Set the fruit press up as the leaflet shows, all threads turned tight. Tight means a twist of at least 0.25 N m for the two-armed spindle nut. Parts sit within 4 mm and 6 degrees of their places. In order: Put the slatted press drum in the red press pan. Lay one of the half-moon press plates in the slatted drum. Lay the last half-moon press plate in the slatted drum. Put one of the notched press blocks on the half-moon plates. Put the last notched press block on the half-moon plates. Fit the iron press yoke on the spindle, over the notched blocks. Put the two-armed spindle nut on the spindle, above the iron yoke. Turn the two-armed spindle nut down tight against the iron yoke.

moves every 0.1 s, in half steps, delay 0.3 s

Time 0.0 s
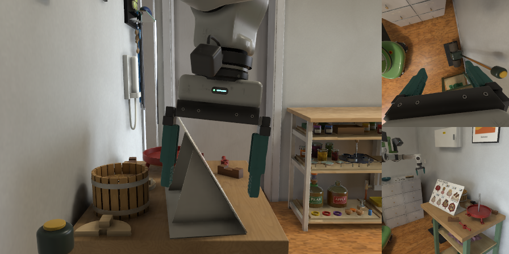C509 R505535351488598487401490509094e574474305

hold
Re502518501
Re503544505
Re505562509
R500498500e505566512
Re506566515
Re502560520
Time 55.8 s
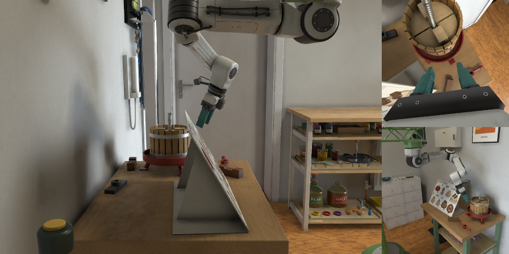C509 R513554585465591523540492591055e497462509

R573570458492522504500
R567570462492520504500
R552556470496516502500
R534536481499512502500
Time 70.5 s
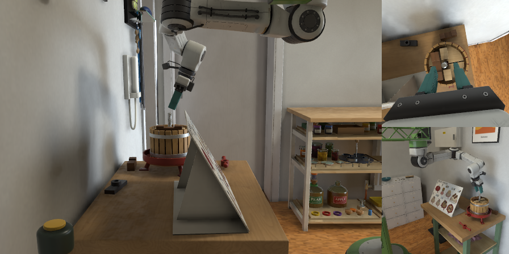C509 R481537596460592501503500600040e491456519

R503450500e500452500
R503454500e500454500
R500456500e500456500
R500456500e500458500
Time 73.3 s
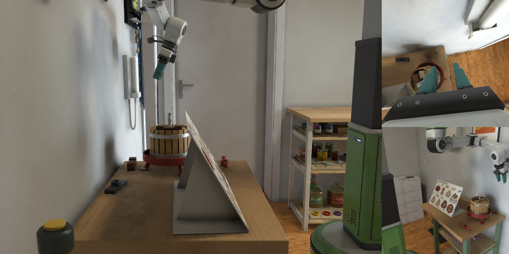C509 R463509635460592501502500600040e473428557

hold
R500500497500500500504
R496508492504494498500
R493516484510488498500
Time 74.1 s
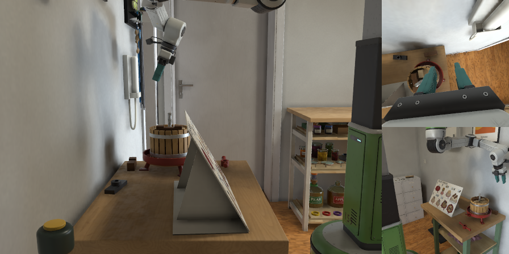C509 R461512631461592503495494600044e473431552

R479542452521468496500
R481544451518470497500
R481544451518468497500e521536442
R479544452519468495500
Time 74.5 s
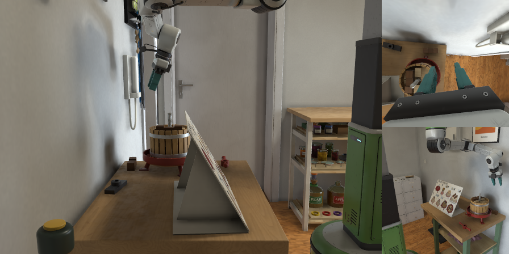C509 R457522621463593509472480594044e476441538

R478544451518468494500
R478544451518470494500
R479542452519470492500
R481542454520470491500
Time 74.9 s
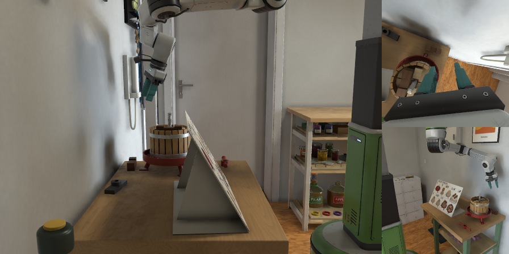C509 R452531611464592513450469581044e481450525

R481542454520472488500
R483542455521474486500
R481540456521474484500
R483540458521474484500
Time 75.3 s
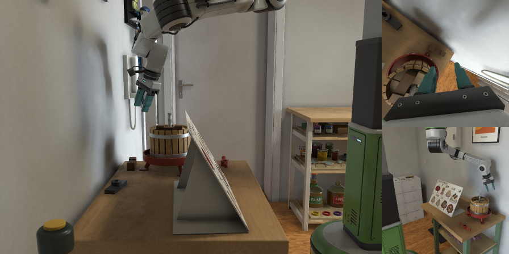C509 R448541600467593518431463563044e490459514

R484540459521476481500
R485540462521476481500
R485540467519476480500
R486542476520478478500
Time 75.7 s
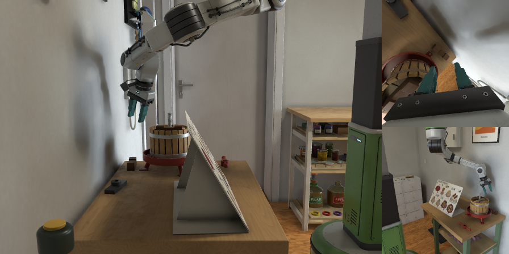C509 R445549592473593526418464545044e496466509

R487548487519478477500e516544513
R488552498516478477500
R490556512516476477500
R491560524515476476500
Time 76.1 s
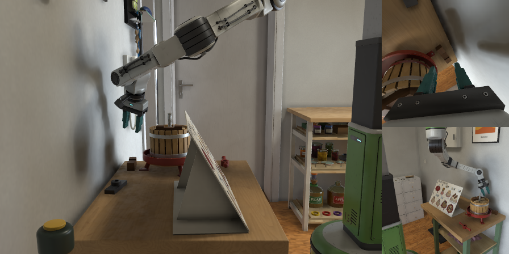C509 R441559586485591538406475522044e504478507

R491564536513476477500
R490564544512478479500
R494552539508482484500
R498536532505488491500
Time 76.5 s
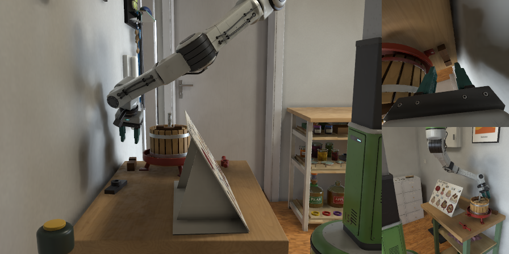C509 R439572590494589546400491504044e504490517

R499518517503494497500
hold
hold
hold
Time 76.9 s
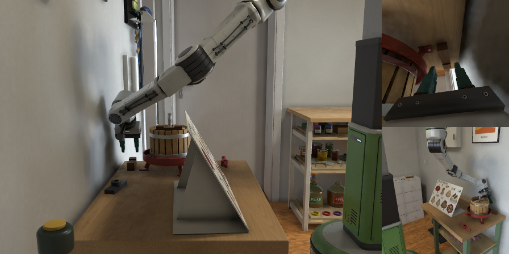C509 R438581597497587549400500494044e503495526

hold
R500514500
R500530500e498508519
R500542500e499514527
R500546500e499520533
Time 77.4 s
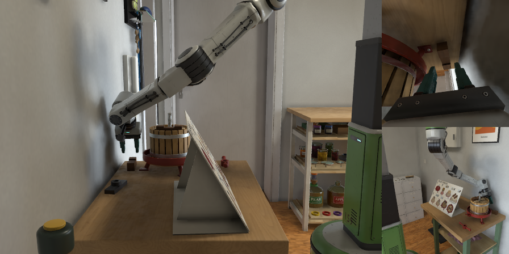C509 R438581597497587549400500494044e503496527

R502542501
R500530500500500500500
R501516498
hold
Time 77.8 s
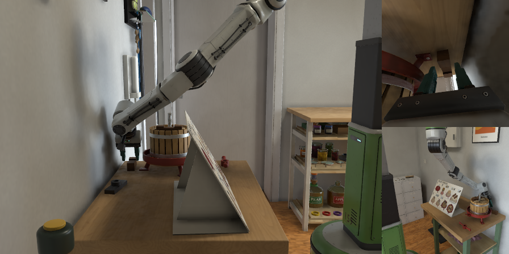C509 R438590597497587550400500494044e503499532

hold
R500498500500500500460
R500498500500500500460
R500498500500500500460
R500500500
R500500500500500500460
